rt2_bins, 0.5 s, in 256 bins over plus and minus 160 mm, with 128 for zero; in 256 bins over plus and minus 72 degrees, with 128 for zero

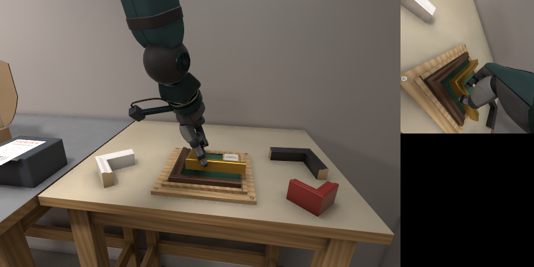R 534 -175 56, -8 -40 -91, 95 24 -19, 7, tips 14 32 124, 15 64 125, 7 45 63. Camera 98 -302 296, 89 28 -36, 31 -95 2

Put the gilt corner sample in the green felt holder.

0 119 134 125 124 124 133 255 128 128 128 128 128 128 128 128 128
